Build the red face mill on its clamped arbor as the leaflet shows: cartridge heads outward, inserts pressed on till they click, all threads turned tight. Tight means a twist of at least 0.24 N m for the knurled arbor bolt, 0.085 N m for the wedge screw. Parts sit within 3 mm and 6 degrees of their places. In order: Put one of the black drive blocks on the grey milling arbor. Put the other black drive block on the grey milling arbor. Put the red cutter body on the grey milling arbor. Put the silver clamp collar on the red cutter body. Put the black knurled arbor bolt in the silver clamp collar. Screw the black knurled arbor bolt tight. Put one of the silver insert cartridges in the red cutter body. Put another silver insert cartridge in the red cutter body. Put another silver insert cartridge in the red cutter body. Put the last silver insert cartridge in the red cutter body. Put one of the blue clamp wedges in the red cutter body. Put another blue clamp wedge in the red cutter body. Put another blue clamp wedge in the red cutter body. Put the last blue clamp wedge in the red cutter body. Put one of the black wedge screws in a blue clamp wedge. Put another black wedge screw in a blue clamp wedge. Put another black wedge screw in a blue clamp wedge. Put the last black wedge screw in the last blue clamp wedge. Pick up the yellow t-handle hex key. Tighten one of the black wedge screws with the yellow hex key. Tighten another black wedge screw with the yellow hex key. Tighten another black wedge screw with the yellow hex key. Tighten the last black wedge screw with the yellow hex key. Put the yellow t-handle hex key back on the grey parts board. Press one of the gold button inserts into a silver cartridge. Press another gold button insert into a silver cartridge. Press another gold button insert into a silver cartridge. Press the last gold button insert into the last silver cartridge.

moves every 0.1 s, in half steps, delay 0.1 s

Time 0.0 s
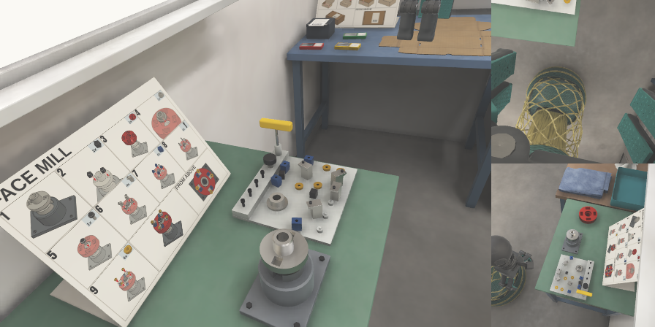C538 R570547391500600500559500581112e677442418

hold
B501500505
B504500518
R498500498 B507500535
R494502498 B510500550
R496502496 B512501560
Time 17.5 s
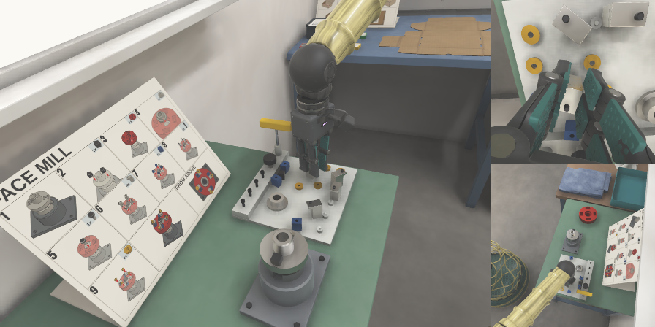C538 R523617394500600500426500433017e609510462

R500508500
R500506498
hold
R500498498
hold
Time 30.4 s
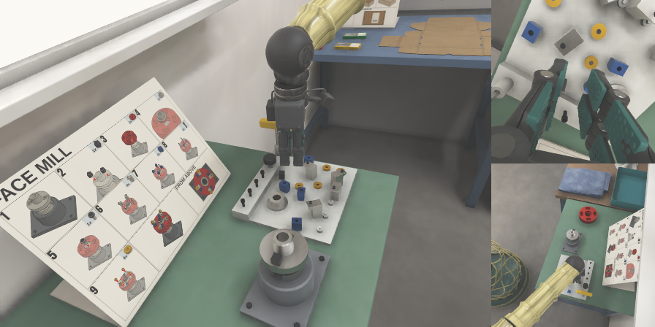C538 R510609395500600499482499402024e605510459

R496522507501500498500
hold
hold
R500498498500500502497
R500500500
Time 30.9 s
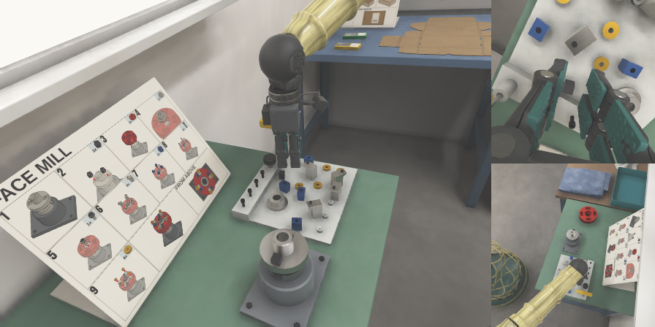C538 R509611396500600500482500402021e604512459

hold
hold
hold
R500522498
R502546500500498500500
R502550501
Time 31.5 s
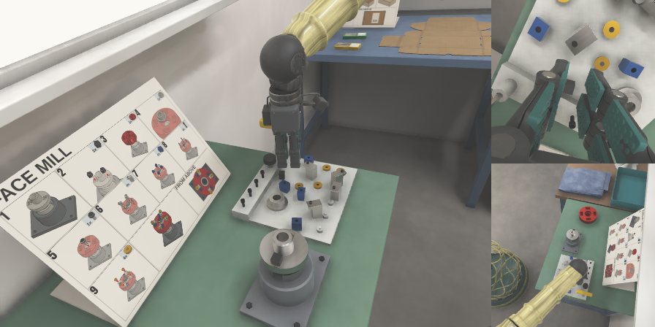C538 R510615396500600500482500402021e603514458

R500536500
R500518498
R500506498
R500500500
R502500500500500500479
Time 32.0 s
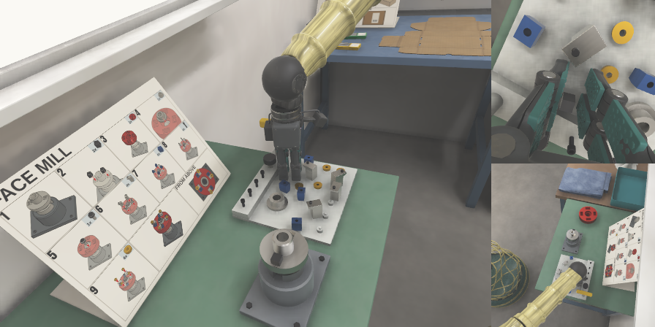C538 R510622396500600500483500401021e602516458

hold
R500498500
hold
hold
hold
R500472498e507494504
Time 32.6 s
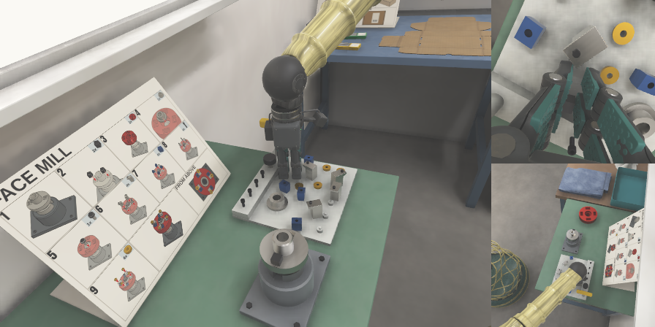C538 R510622397500600500483500401013e602516458

R499444496500504500500e513480503
R501432485500532500500e508462492
R500440473500560500500e500458482
R496458466500580500500e491456471
R498478464500590498500e484464467
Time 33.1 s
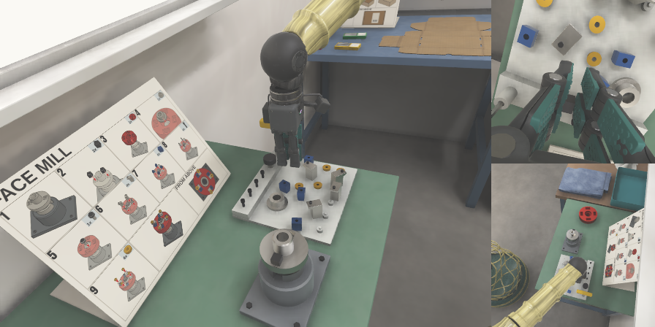C538 R509607392500600500446500416013e603507455

R497486462500592500500e484466465
R497488462500592500500e483464463
R499488459500594500500e485462460
R497486460500594500500e486460458
R497486462500594500500e486462458
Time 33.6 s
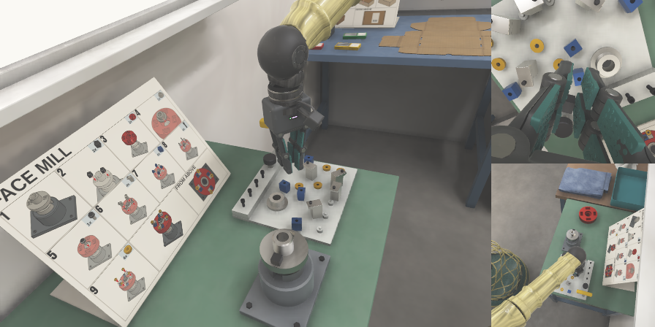C538 R509604381500600500401500489013e599496445

R498486464500594500500e487458454
R499488461500594500500e488456449
R497486462500594500500e490456447
R497486462500594500500e489454443
R497486462500592500500e490454441
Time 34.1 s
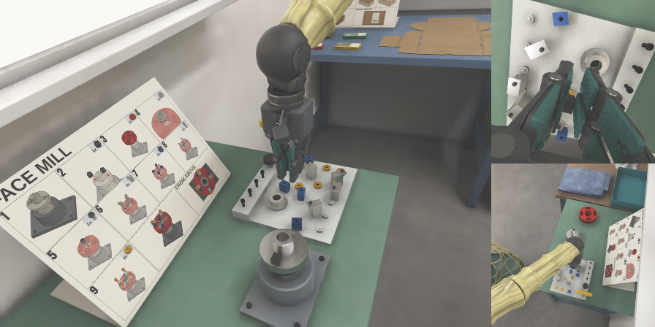C538 R508600371500600500430500571013e596484430

R499486461500592500500e493454436
R499486461500594500500e494456431
R497486462500594500500e496456429
R497486462500594500500e495456425
R497486462500594500500e498458420
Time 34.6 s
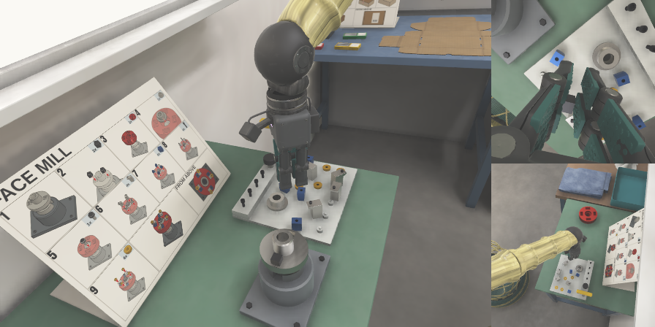C538 R508597361500600500503500600013e594472411

R497486462500594502500e499460418
R497486462500594500500e501462416
R497486462500594500500e502464411
R497486462500594500500e506468410
R497488462500592500500e507472408
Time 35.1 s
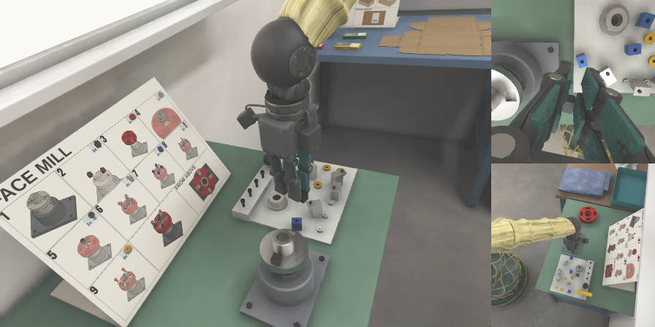C538 R507594351500600500580500560013e595462387

R497486462500592500500e509476407
R499486461500592502500e511480407
R499488461500592502500e511484407
R498490466500586500500
R498510476500560500500
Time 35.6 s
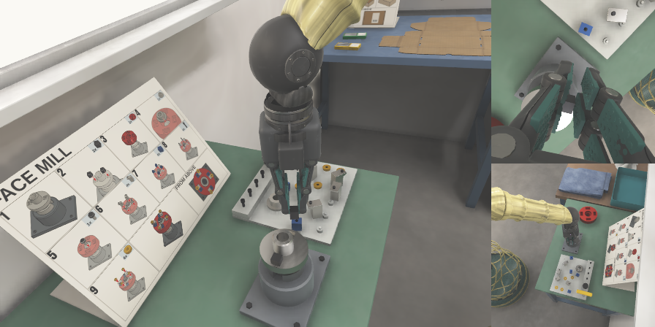C538 R507591340500600500595500469013e597457362

R497528486500532500500
R499524496498514500500
hold
hold
hold
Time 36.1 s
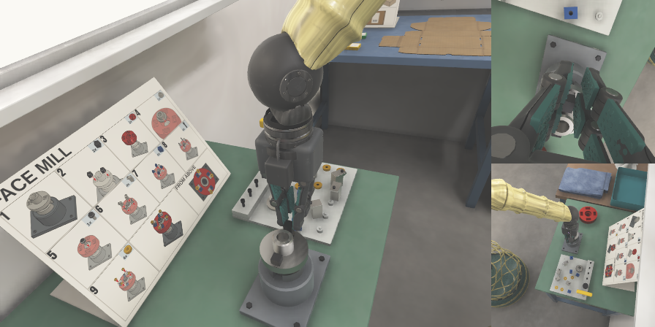C538 R507595338500600500589500455013e596459357

hold
hold
hold
hold
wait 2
R501502498
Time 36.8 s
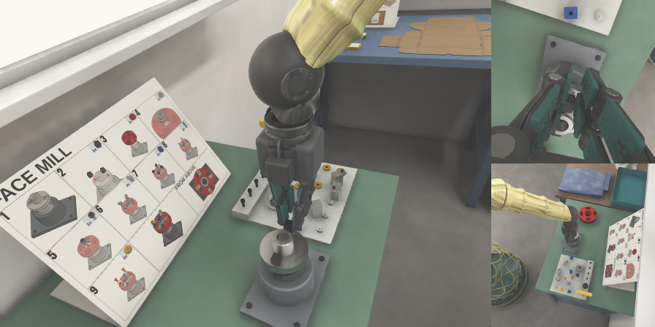C538 R506595338500600500589500455013e596459357

R501504498
R500506498
R500508500
R500508500
R500508500
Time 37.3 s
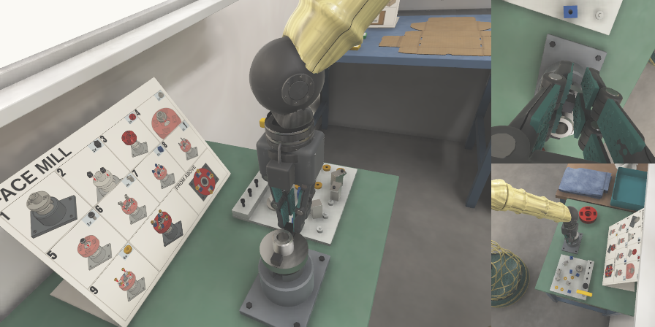C538 R506597338500600500589500455013e595459357

R500510500
R500510500
R502510500
R502508500
hold
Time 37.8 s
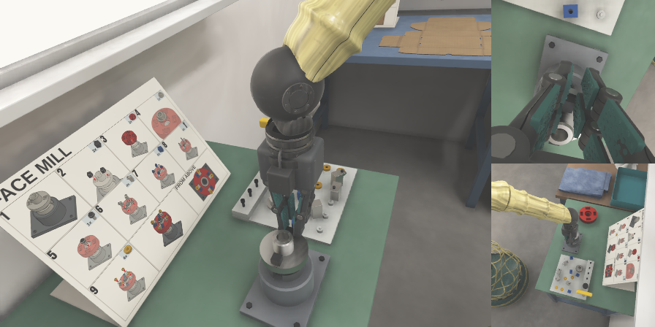C538 R506599338500600500589500455013e594460357

R502502500
hold
hold
R500500500500500500500
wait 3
R500500500500500500510
R500500500500500500507
hold
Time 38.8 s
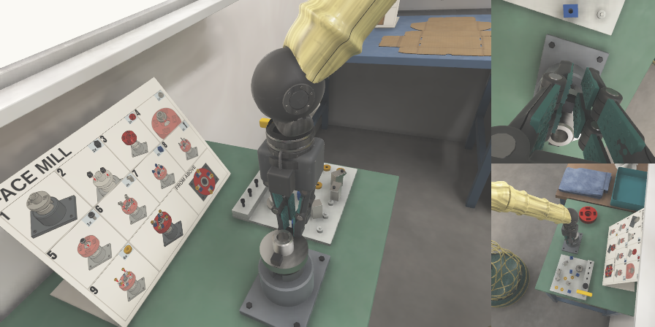C538 R506599338500600499589500455023e594461357

hold
hold
hold
hold
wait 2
R502466500502500500500
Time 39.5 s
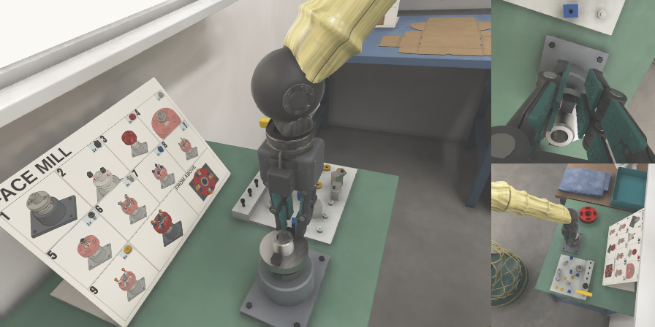C538 R506599338500600499589500455020e594461357

R499432496500500500506
R484418477495498503500
R465432457489494505516
R444476437485490506500e477520524
R432516421481488508512e451546528
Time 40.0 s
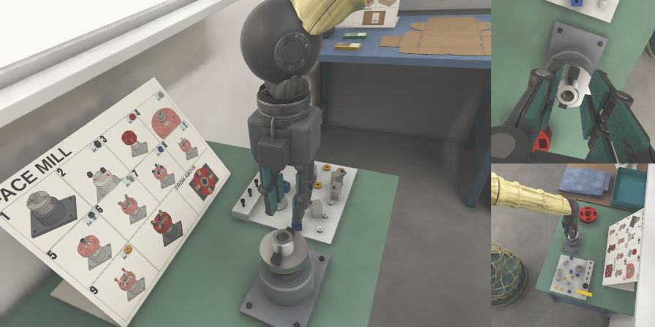C538 R501583331497600494591500458037e597457359

R429534414478486509500e440560524
R428536412476486510511e438568523
R431536413476488510500
R431536415475488508511
R429536414475486508500
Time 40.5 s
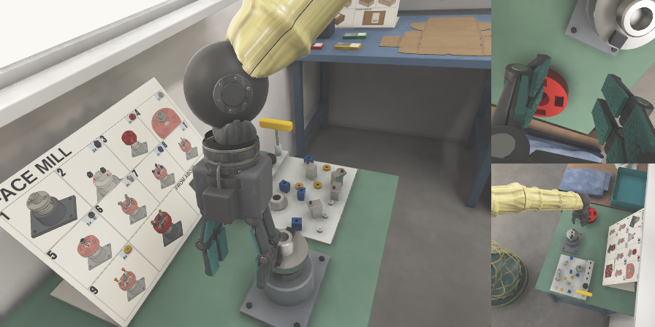C538 R480592305492595471596499470067e581476363

R431536413476486510513
R431536415475488508500
R437536422477488507500e447604502
R456542444483492506500e460586503
R479544472491496504500
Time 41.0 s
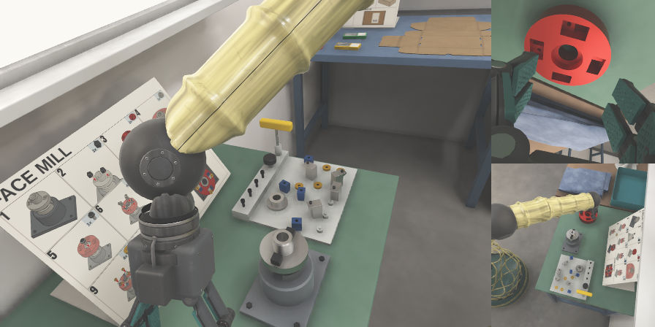C538 R464601286492588454598499481080e567502363

R493528489
hold
hold
hold
hold
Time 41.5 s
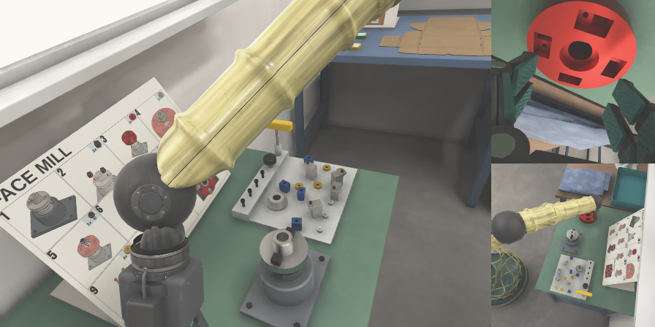C538 R463606284491587451598500482080e565505363

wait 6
R502500501
hold
hold
hold
R498510490
R498520482
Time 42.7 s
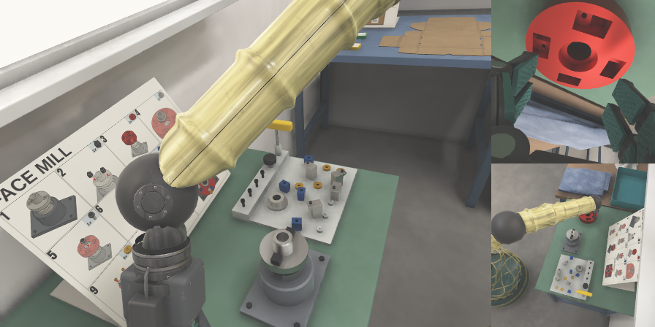C538 R463606284491587451598500482080e565506363

R497530478
R497532480
R499532488
R499528496
R500522500
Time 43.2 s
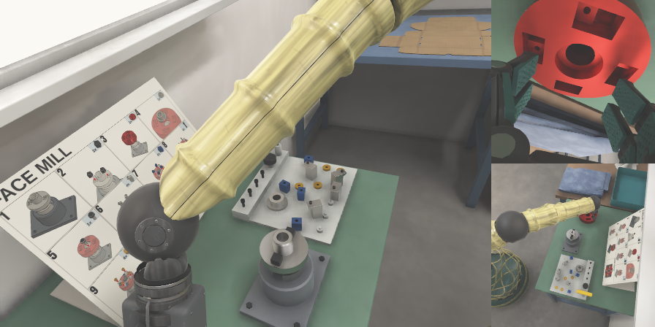C538 R462614279491587451598500482080e563512359

R502516500
R502510500
hold
hold
R500498500500500500460
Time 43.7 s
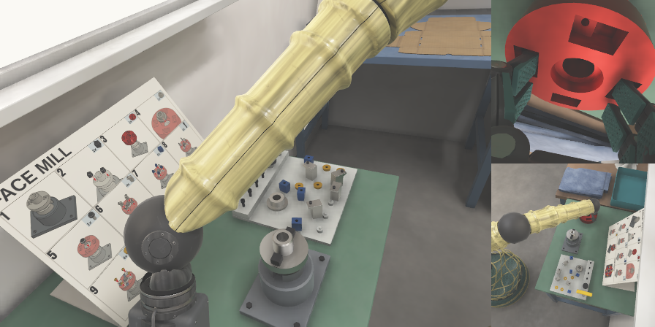C538 R462617279491587451598500482080e562513359

R500498500500500500460
R500500500500500500460
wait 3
R502500500500500500460
R501500498500500500490
R501500498500500500490
R501500498500500500490
hold
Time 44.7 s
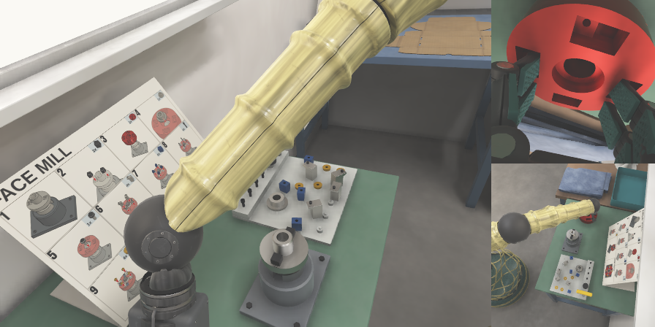C538 R462617279491587451598500482073e563513359

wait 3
R502476500
R502450500
R499418502
R504396507500496500500e515450511
R514396517500488500500
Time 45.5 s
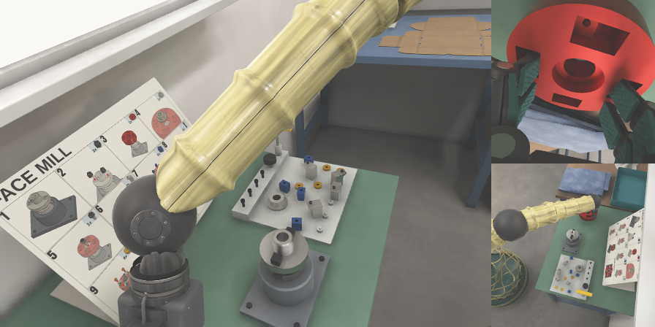C538 R463601280493587451599500484073e565505360

R524412531500478500500
R539430546500464500500
R550446558500456500500
R556456565498450500500
R559462568500448500500e509490566
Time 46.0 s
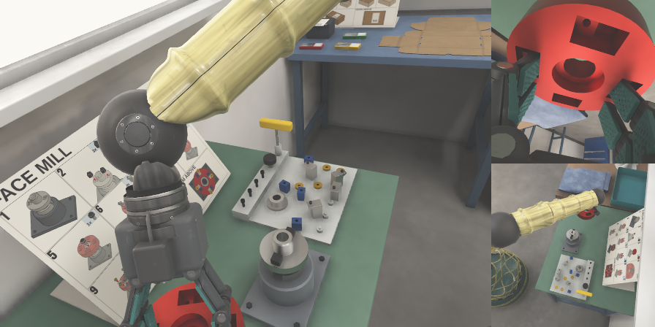C538 R474588292508587451598500518073e569496374

R559464566500448500500
R559464566500446500500
R559464566500448498500
R559464568500448498500
R557464569500446500500
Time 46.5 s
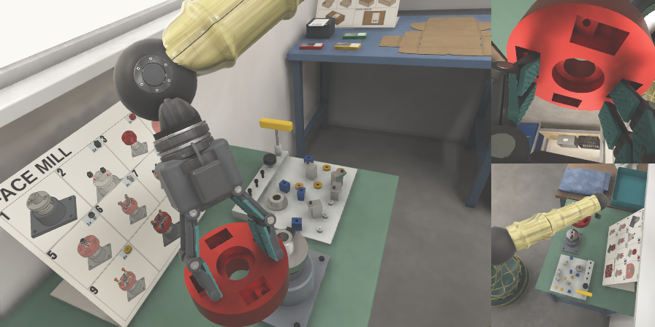C538 R490580310531587461578500562073e573493387

R557466567500448500500e517482539
R558476565502450500500e515486540
R553492560502454500500
R531514538500470500500
R511528514500488500500
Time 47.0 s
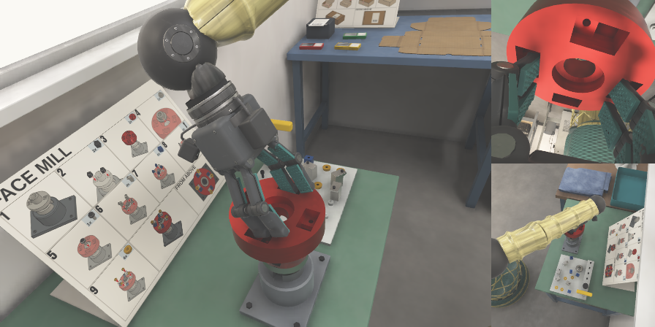C538 R503579326544587477546500589073e576490397

R502522501
hold
hold
hold
hold
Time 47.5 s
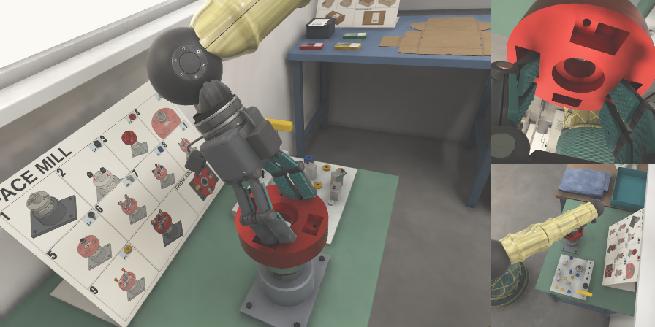C538 R503582326544587477546500589073e576491396

hold
hold
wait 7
R500494500499500502500
R500498498
R500502500
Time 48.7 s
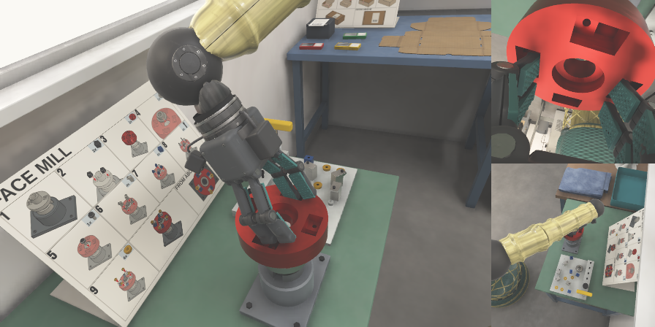C538 R503582325544587477546501589073e576491397

R500504500
R500504500
R502502500
R502502500
R500502500
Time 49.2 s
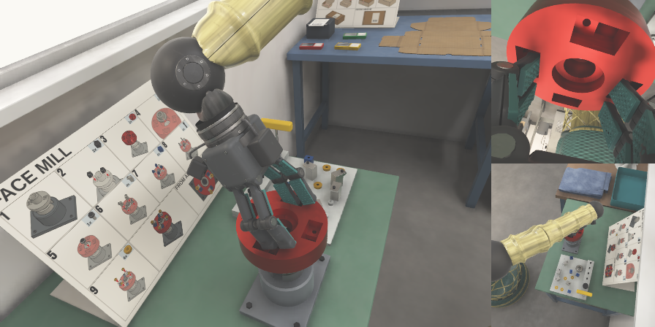C538 R503585325544587477546501589073e575492397

R500504500
R500504500
R500502500
R500502500
R500504500
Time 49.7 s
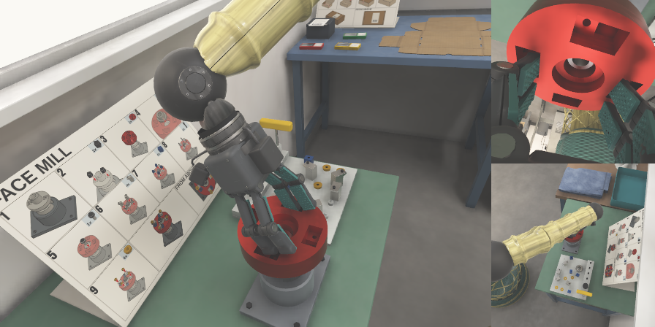C538 R503588325544587477546501589073e574494397

R502504500
R502502500
R500500500
hold
hold
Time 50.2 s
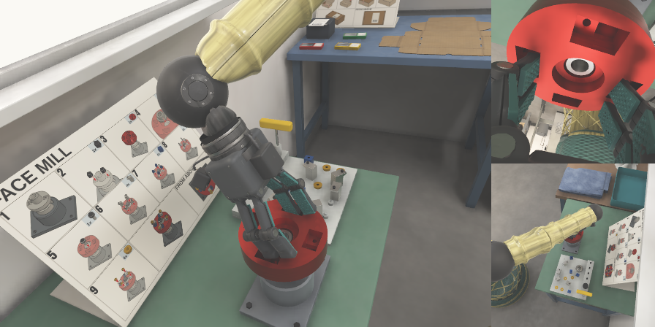C538 R503590325544587477546501589073e574494396

R500494500
hold
hold
hold
R500492500
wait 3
R502498500500500500510
R502498500500500500506
hold
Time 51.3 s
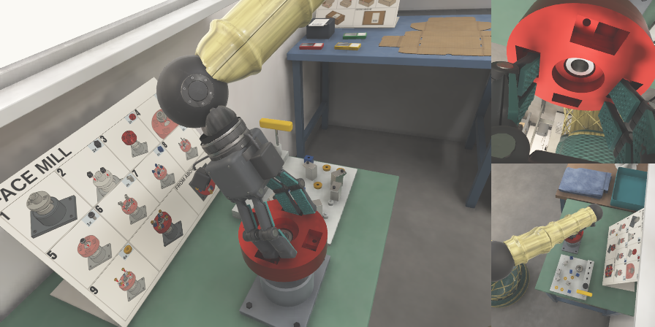C538 R503590325544587477546501589079e574494396

R500502500
hold
hold
hold
R502466500
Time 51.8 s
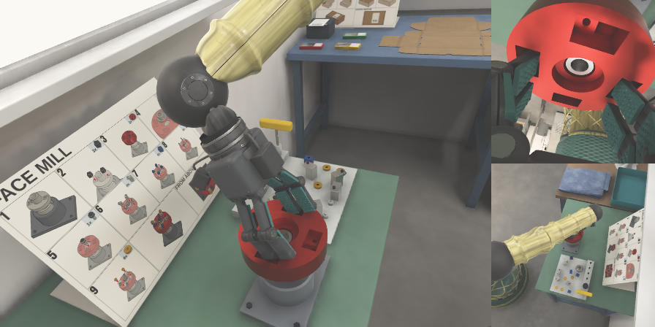C538 R503590325544587477546501589079e574494396

R500432502500498502500
R501406512501488504500e522458499
R500410529504472507488e523462501
R496458563506446517500e521472510
R496510589506422525479e519484528
